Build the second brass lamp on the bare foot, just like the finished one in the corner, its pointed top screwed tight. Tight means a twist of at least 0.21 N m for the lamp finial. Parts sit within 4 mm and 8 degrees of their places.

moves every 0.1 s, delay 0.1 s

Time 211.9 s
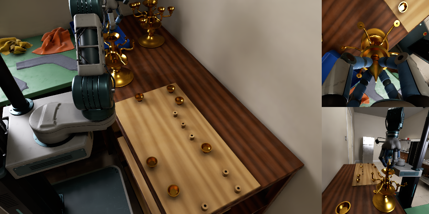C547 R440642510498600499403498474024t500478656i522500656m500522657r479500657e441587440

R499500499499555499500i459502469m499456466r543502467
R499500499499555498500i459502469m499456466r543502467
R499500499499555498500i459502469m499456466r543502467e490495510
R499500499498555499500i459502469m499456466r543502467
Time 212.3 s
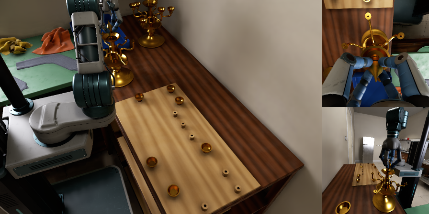C547 R440642509499600499415499553024t500478656i522500656m500522657r479500657e438586443

R499500499498555499500i459502469m499456466r543502467
R499500499498555499500i459502469m499456466r543502467
R499500499499555499500i459502469m499456467r543502467
R499500500499555499500i459502469m499456467r543502467e495500509
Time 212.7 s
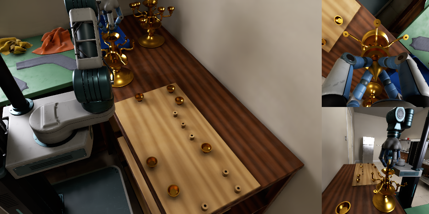C547 R440642509499600499480500598024t500478656i522500656m500522657r479500657e435585447

R499500500498555499500i459502469m499456467r543502467e498498504
R499500500498555500500i459502469m498456467r543502467
R499500500499555500500i459502469m498456467r543502467e500500501
R499500500499555500500i459502469m498456467r543502467e501500499
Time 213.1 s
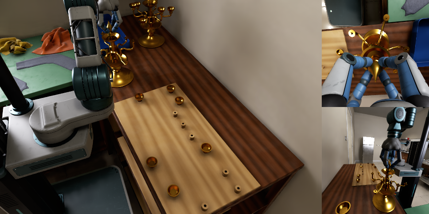C547 R440642509499600499558501582024t500478656i522500656m500522657r479500657e434585449

R499500500499555499500i459502469m498457467r543502467e499500501
R499500500499555500500i459502469m498456467r543502467e500499501
R500499500499555500500i459502469m498456467r543502467e502500499
R500499500499555500500i459502469m498456466r543502466e502501499
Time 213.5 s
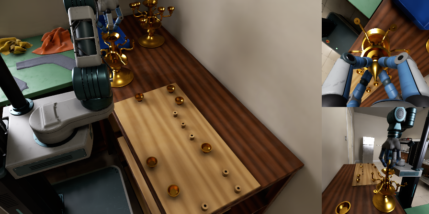C547 R440642509499600498599501514024t500478656i522500656m500522657r479500657e434585449

R500499500500555499500i459502469m498456467r543502467e500502500
R500499500500556500500i459502469m498456466r543502466e500502502
R500499500499556500500i459502469m498456466r543502466e500500502
R500499500499555500500i459502469m498456466r543502466e501501500
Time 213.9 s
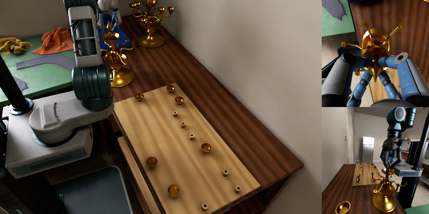C547 R440642509499600498578500438024t500478656i522500656m500522657r479500657e434585449

R500499500499555499500i459502469m498456466r543502466e501499498
R500499500499555499500i459502469m498456466r543502466e500499500
R500499500500545499500i459502469m498456466r543502466
R500499499500524500500i459502469m498456466r543502466e500502501
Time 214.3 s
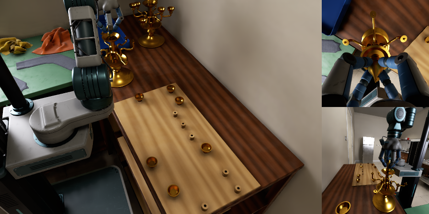C547 R440642509499600498514498401024t500478656i522500656m500522657r479500657e434585449

Ri459502469m498456466r543502466
R500499499500501500500i459502469m498456466r543502466
Ri459502469m498456466r543502466
Ri459502469m498456466r543502466
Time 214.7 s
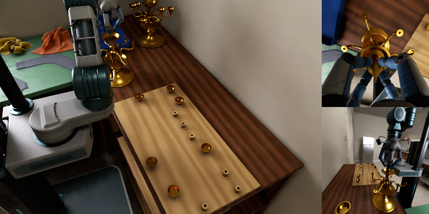C547 R440642509499600499507499400024t500478656i522500656m500522657r479500657e434585449

R500500500t500521489i465501477m498463475r536501475
Rt500508496i486501493m499485492r515501492
Rt500499500i501500500m500501500r499500500
Rt500497500i503500500m500503500r497500500
Rt500495500i505500500m500504500r496500500
Rm500503500r497500500
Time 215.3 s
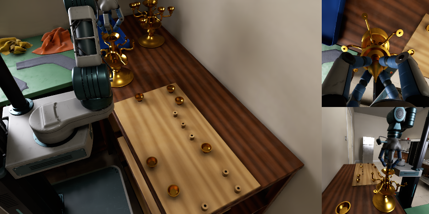C547 R440642509499600499507499400031t500475656i526500656m500525657r475500657e434585449

Rt500498500i502500500
Rt500498501i502500501m500504500r496500500
R500500499500498500500t500498501i502500501
R500500499501480500500t500498501i502500501
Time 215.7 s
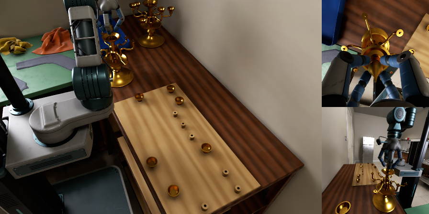C547 R440642509499600498508499400038t500472657i528500657m500529657r471500657e434585449

R500499500502458499500
R500499499502446499500t500499500i501500500r499500500
R500499499501444500500t500499500i501500500
R500500500500445501500
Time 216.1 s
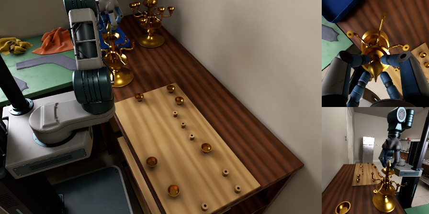C547 R440642509501600500571500430041t500470657i530500657m500530657r470500657e436585444

R500499500500445501500
R500499500500444500500
R501499500500444500500
R500499500500445501500
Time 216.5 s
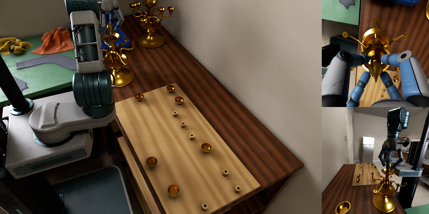C547 R440642509501600500600499505041t500470657i530500657m500530657r470500657e439585440

R501499500500445501500
R500499500500445501500
R500498501500445501500
R501499501500447501500
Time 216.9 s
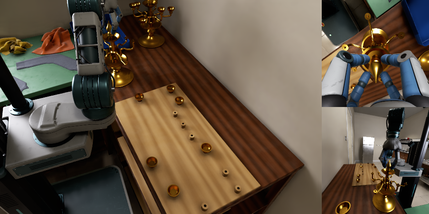C547 R440642509500600500564500576041t500470657i530500657m500530657r470500657e442585438

R501498500500448500500
R500498500500448500500
R500500500500446500500
R500502500500445500500
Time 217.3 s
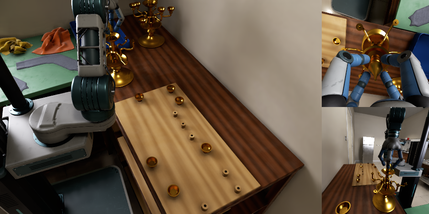C547 R440641509501600500491500600041t500470657i530500657m500530657r470500657e445587439

R500501500500445501500
R500500500500445501500
R499500500500445500500
R500500499500445500500
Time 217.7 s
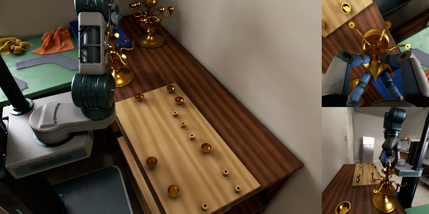C547 R440642509500600500421500562041t500470657i530500657m500530657r470500657e447586440

R500500499500444500500
R500500500499444500500
R500500500499445500500
R500500500500461500500
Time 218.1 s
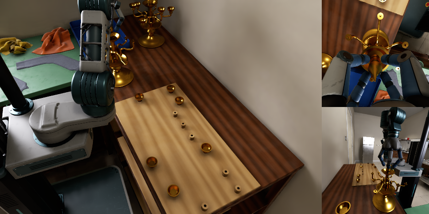C547 R440641509500600500401500484041t500470657i530500657m500530657r470500657e449585444

R500500500500483500500
hold
hold
hold
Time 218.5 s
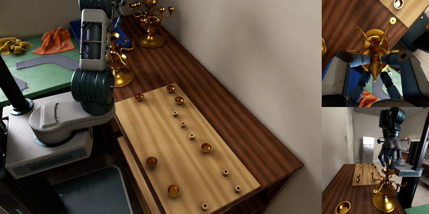C547 R440642509500600500405500469041t500470657i530500657m500530657r470500657e449585445

hold
Rt500502500i498500500m500498500r501500500
Rt500504500i495500500m500495500r504500500
Rt500504500
Rt500504500i495500500m500495500r504500500
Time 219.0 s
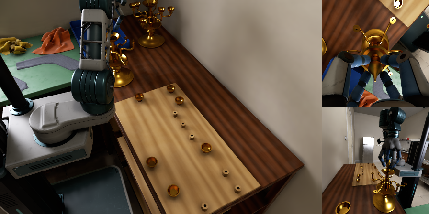C547 R440641509500600500405500469035t500473657i527500657m500527657r472500657e449585445

Rt500504500i495500500m500495500r504500500
Rt500504500i495500500m500495500r504500500
R500500500500501500500t500499500i501500500m500501500r504500500
R500500500500516500500t500508497i488500495m500488495r511500496
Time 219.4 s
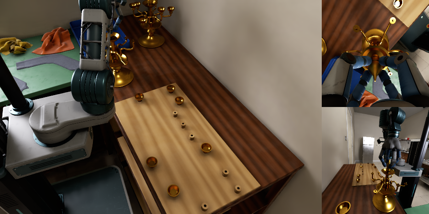C547 R440641509500600500405500470030t500475658i524500658m500524658r475500658e449585445

R500500500500536500500t500519490i471500483m500471483r527500485
R500500499500549500500t500529482i457500469m500458470r540500471
R500500499500553500500t500530481i456500467m500457467r541500469
R500499499500553500500t500529482m500458468
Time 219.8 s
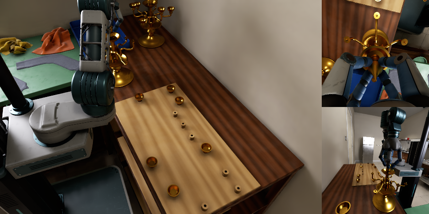C547 R440642509500600500405500532024t500478656i522500657m500521657r478500656e448585442

R500499499501553500500
R500499499501553500500
R500498499500553500500
R499498500499553500500
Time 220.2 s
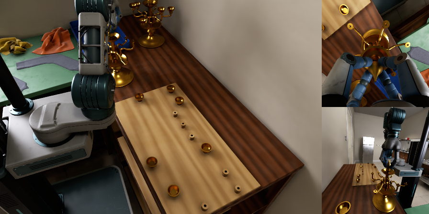C547 R440642509500600500456500590024t500478656i522500657m500521657r478500656e446585439

R499498499500553500500
R499498499500553499500e495504497
R499498499500553499500
R499498499500552500500
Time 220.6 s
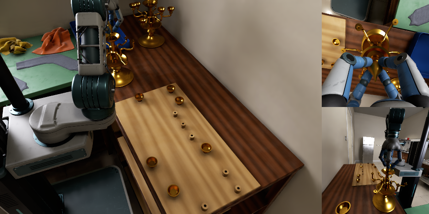C547 R440642509500600500532500595024t500478656i522500657m500521657r478500656e444585438

R499498499500552500500
R499498499500553500500
R500498500500553500500e498496500
R499498500500553500500
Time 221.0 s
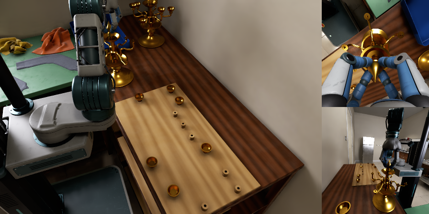C547 R440642509500600500590500545024t500478656i522500657m500521657r478500656e442586438

R499498500500553500500
R499498500500553500500
R499498500500552499500
R499498500500537499500
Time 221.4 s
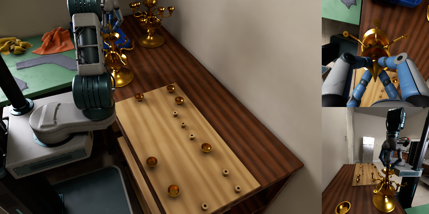C547 R440642509500600500595500469024t500478656i522500657m500521657r478500656e439586440

R499498500500516500500
hold
hold
Rt500523487i463500475m501463475r535500476
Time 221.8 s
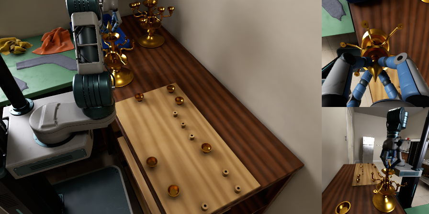C547 R440642509500600500589500455025t500478656i522500657m500522657r478500656e439586440

Rt500511495i482500491m500482491r517500491
Rt500499500i501500500m500501500r499500500
R500498500500500500500t500497500i503500500m500503500r497500500
Rt500496500i504500500m500504500r496500500
Rt500496499i503500499m500503499r497500499
Rt500498500
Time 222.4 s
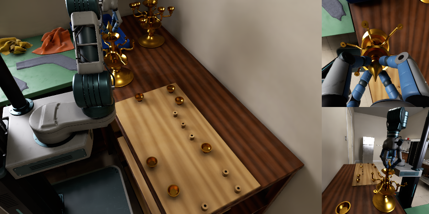C547 R440641509500600500589500455033t500474656i526500657m500526657r474500657e439585440

Rt500498500i503500500m500503500r498500500
R500500499500499500500t500498501i503500501m500503501r497500501
R500500499500484500500t500498501i503500501m500503501
R500500500500462500500t500498501
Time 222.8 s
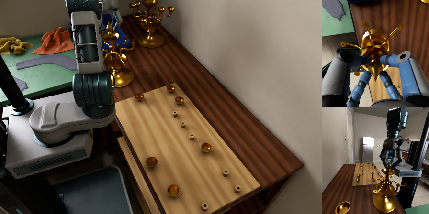C547 R440641509500600500591500458038t500471657i529500657m500529657r472500657e439585440

R500500500500448500500
R500500500500445500500r499500500
R501500500500447500500
R500499500500449501500
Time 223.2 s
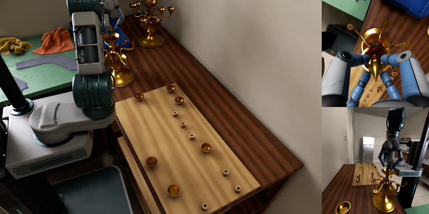C547 R440642509501600500595499530041t500470657i530500657m500530657r470500657e441583438

R500499500500448501500e511507500
R501499500500447501500
R502500500500446500500
R500502500500445500500
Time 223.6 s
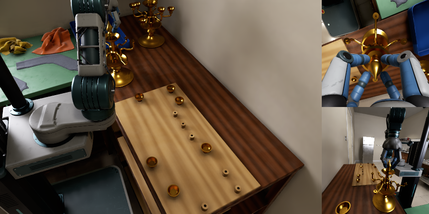C547 R440641509500600500547500589041t500470657i530500657m500530657r470500657e445586439

R500501500500445500500
R500500499500445501500
R499501500499446501500
R500501500499446500500
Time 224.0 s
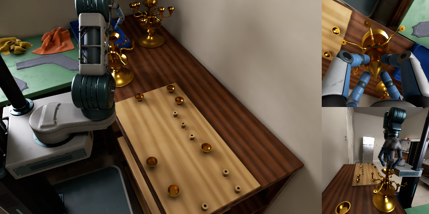C547 R440641509500600500467500594041t500470657i530500657m500530657r470500657e447585441

R500500500500445500500
R501500499500445500500
R500501500500445500500
R500501500499445500500
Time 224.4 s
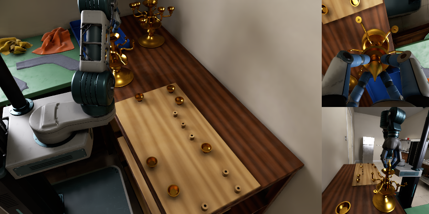C547 R440642509500600500409500541041t500470657i530500657m500530657r470500657e449586445

R500500500499445500500
R500500500500446500500e501500507
R500500500500446500500e500500503
R500500499500445500500e500500501
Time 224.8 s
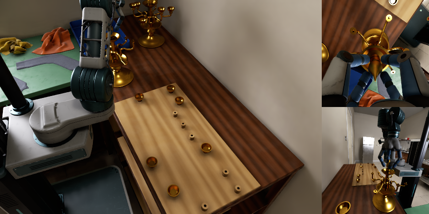C547 R440642509500600500408500462041t500470657i530500657m500530657r470500657e449586448

R500500500500457500500
R500500500500479500500
hold
hold
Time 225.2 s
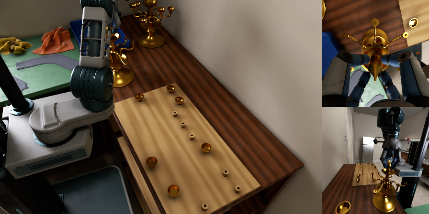C547 R440642509500600500437500422041t500470657i530500657m500530657r470500657e449586449

R500500500500500500500t500504500i495500500m500495500r504500500
hold
Rt500505500i495500500m500495500
Rt500505500i495500500m500495500r504500500
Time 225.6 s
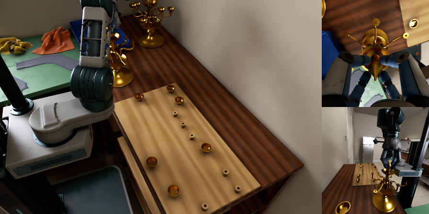C547 R440642509500600500437500422033t500474657i526500657m500526657r473500657e449586449

Rt500505500i495500500m500495500r504500500
Rt500499500i499500500m500495500
R500500500500504500500t500499500m500500499r501500501
R500500500500522500500t500513494i481500491m500482491r516500492
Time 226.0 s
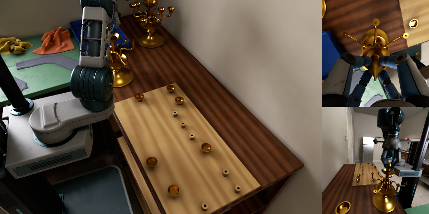C547 R440642509500600500432500426030t500475658i525500658m500524658r476500658e449586449

R500500500500541500500t500525487i464500478m500466478r532500480
R500499500500551500500t500532480i455500466m500455466r543500467
R500499500500553500500t500530481m500456467r542500469
R500498499500552500500r541500469
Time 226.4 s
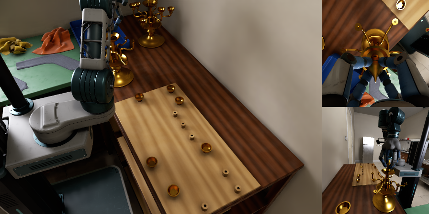C547 R440642509500600499402500481024t500478656i522500657m500521657r478500656e449586445

R500498499501552500500
R500498499500552499500
R500498499500553499500
R500498499500553500500
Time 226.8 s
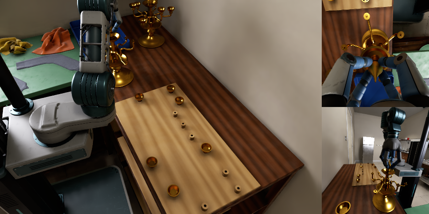C547 R440642509500600499417500556024t500478656i522500657m500521657r478500656e448586441

R500498499501552500500
R499498499500552499500
R499498499500552499500
R499498500500552500500e489495495
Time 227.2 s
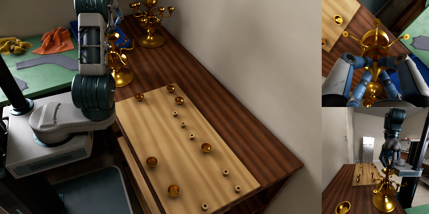C547 R440642509500600500480500598024t500478656i522500657m500521657r478500656e446586439

R499498499500552500500
R499498499500552500500
R499498499500552500500
R499498499500553500500
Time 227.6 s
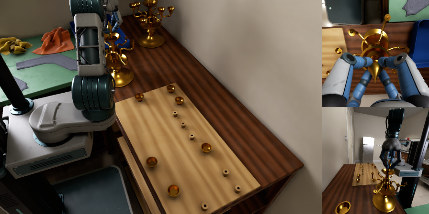C547 R440642509500600500554500584024t500478656i522500657m500522657r478500656e442586438

R499498500500553500500
R499498500500552500500e504491497
R499498500500552500500
R500498499500555500500
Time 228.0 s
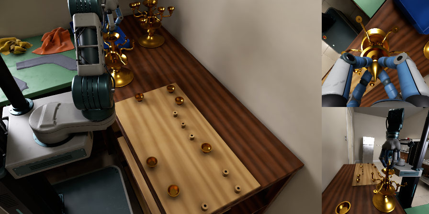C547 R440642509500600500597500523024t500478656i522500657m500522657r478500656e442585438

R500497500500550500500
R499498500500531500500
Re507487495
Re508485494
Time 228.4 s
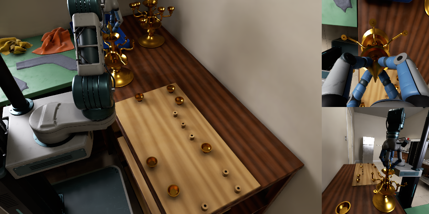C547 R440642509500600500597500475024t500478656i522500657m500522657r478500656e440586439

Rt500524486i462501474m500462474r535501476
Rt500523487i463501475m500463475r534501478
Rt500512495i480501490m500480490r518501491
Rt500501500i499500500m500499500r501500500
Rt500498500i502500500m500502500r498500500
R500498500t500496499i504500499m500504499r496500499
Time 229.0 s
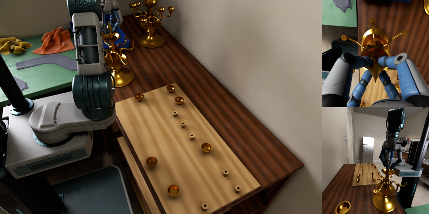C547 R440642509500600500597500475027t500477657i523500658m500523658r477500657e440585439

Rt500494499i506500499m500506499r495500499
Rt500494500i506500499m500506499r494500500
Rt500496501i504500500m500504500r496500501
hold
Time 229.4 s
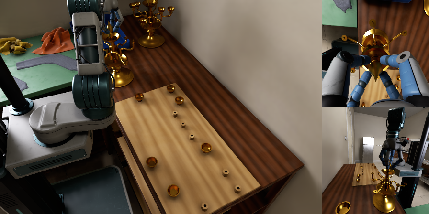C547 R440642509500600500597500476040t500471656i529500657m500529657r471500656e440585439

R500500499500488500500
R500500499500467500500
R501500500500452500500
R501500500500448500500
